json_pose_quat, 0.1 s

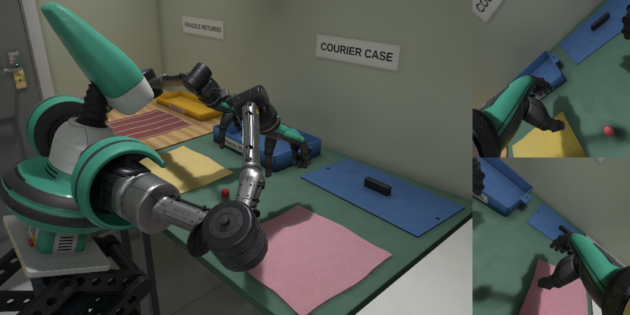R 497 -280 127, 1 -1 -100, 100 -3 1, 76, tips 15 3 126, 21 94 125, 4 94 125, -12 96 122, -27 93 108. L 506 -65 127, -1 0 -100, -100 2 1, 76, tips 15 -3 125, 21 -94 125, 4 -94 125, -12 -96 122, -27 -93 108. Base. Camera -156 -996 601, 53 74 -42, 81 -59 -2
{"right": {"position": [0.497, -0.280, 0.127], "rotation": [0.006, 0.719, 0.695, -0.002], "gripper": 0.076, "thumb": [0.015, 0.003, 0.126], "index": [0.021, 0.094, 0.125], "middle": [0.004, 0.094, 0.125], "ring": [-0.012, 0.096, 0.122], "little": [-0.027, 0.093, 0.108]}, "left": {"position": [0.506, -0.065, 0.127], "rotation": [0.004, 0.702, -0.712, -0.003], "gripper": 0.076, "thumb": [0.015, -0.003, 0.125], "index": [0.021, -0.094, 0.125], "middle": [0.004, -0.094, 0.125], "ring": [-0.012, -0.096, 0.122], "little": [-0.027, -0.093, 0.108]}, "base": [0.000, 0.000, 0.000]}

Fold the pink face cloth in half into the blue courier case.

{"right": {"position": [0.497, -0.280, 0.125], "gripper": 0.082, "thumb": [0.015, -0.002, 0.125], "index": [0.021, 0.095, 0.125], "middle": [0.004, 0.095, 0.125], "little": [-0.028, 0.096, 0.106]}, "left": {"position": [0.503, -0.073, 0.124], "rotation": [0.005, 0.702, -0.713, 0.000], "gripper": 0.082, "thumb": [0.015, 0.002, 0.125], "index": [0.021, -0.095, 0.125], "middle": [0.004, -0.095, 0.125], "little": [-0.028, -0.097, 0.106]}}
